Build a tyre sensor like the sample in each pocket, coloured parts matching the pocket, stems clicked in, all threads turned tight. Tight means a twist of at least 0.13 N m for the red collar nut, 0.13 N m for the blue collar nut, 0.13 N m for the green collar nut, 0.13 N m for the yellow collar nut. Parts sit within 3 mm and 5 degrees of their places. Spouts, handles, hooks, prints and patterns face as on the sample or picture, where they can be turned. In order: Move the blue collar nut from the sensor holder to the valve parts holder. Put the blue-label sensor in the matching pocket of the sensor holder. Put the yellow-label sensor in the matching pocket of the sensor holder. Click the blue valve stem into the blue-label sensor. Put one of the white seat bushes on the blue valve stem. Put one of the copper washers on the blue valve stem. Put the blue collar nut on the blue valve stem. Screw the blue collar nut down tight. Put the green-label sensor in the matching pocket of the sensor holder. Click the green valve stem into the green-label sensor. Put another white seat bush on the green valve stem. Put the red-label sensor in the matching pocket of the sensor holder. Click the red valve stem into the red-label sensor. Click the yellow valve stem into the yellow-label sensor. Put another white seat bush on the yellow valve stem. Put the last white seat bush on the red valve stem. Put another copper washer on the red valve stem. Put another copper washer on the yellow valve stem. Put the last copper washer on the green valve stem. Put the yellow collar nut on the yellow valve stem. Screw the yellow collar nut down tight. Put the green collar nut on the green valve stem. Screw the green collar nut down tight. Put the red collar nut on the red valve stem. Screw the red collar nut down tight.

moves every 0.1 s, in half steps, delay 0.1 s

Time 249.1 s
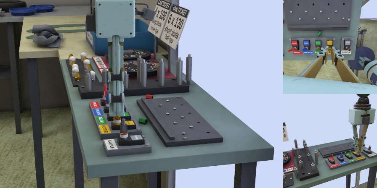C518 R492587500500600500491500400013e463411430

R500502500500578500500
R500502500500580500500
R500502500498578501500
R500502500498578501500
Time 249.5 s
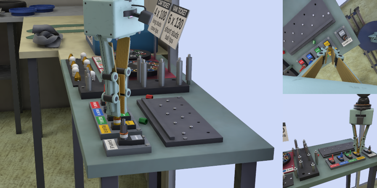C518 R492587500500600500435500424013e463411430

R500502500500578500500
R500502500500578500500
R500502500500580500500
R500502500498580501500
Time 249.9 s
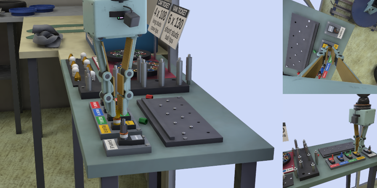C518 R492587500500600500403500475013e462411430

R500502500500578500500
R500502500500578500500
R500502500500578500500
R500502500501578502500
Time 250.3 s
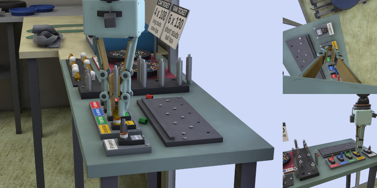C518 R492587500500600500406501535013e462411431

R500502500501580502500
R500502500500580500500
R500502500500578500500
R500502500500578500500
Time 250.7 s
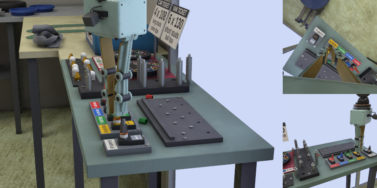C518 R492587500501600500438500578013e463411431

R500502500501578502500
R498502501500578500500
R498502501500580500500
R498502501500580500500
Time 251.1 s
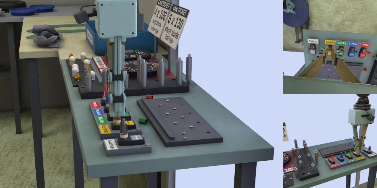C518 R492587500500600500502500600013e462411431

R500502500501578502500
R500502500501578502500
R500502500500580500500
R500502500500578500500
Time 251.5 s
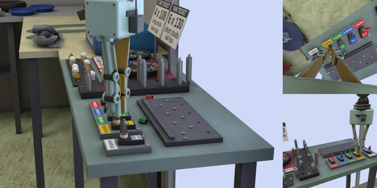C518 R492587500500600500559500581013e463411431

R500502500500578500500
R500502500500578500500
R500502500500578500500
R500502500502578499500
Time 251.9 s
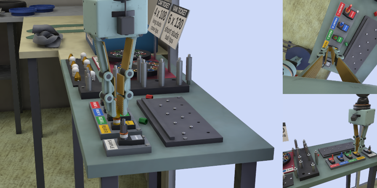C518 R492587500500600500594500533013e463411431

R500502500500580500500
R500502500500574500510
R500502500500548500500
R500502500500520500500
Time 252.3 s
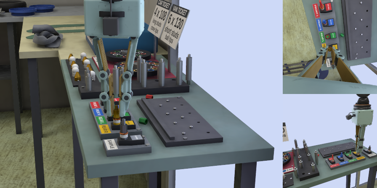C518 R492587500500600500599500484020e463411430

hold
hold
hold
hold
R500500500500466500500
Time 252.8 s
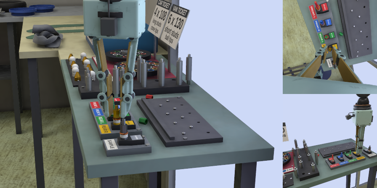C518 R492587500500600500598500480023e463411431

R500500500500432500500
R500500500500420500500
R500500500500420500500
R500500500500420500500
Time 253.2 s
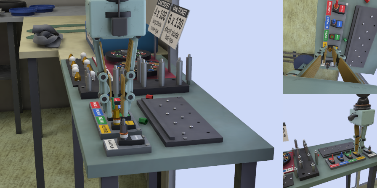C518 R492587500500600500593500536023e463411431

R500500500500420500500
R500500500500420500500
R500500500500420500500
R500500500500422500500
